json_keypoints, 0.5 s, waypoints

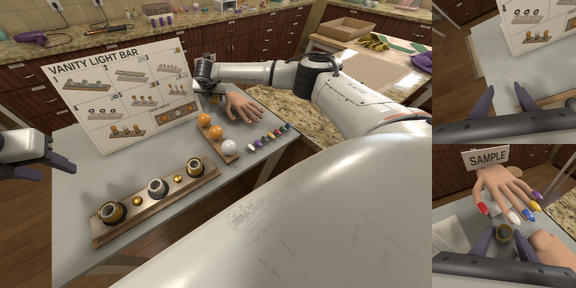R 676 -368 889, 47 -41 -78, -65 -76 0, 57. L 499 200 989, 34 6 -94, -18 -98 -13, 57. Base. Head -32 52. Camera 134 -40 1329, 53 -33 -78, -53 -85 0
{"right": {"points": [619.4, -319.0, 982.2, 701.4, -339.0, 888.5, 651.3, -397.5, 888.9]}, "left": {"points": [459.1, 192.3, 1101.6, 492.5, 161.9, 983.8, 506.4, 237.5, 993.8]}, "base": [0.0, 0.0, 0.000], "head": [-0.561, 0.901]}

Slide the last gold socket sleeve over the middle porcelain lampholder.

{"right": {"points": [621.4, -320.3, 978.7, 697.6, -347.3, 885.3, 659.2, -392.2, 885.6]}, "left": {"points": [458.4, 191.5, 1102.2, 491.7, 161.2, 984.4, 505.6, 236.7, 994.4]}, "base": [-0.1, 0.0, 0.000]}
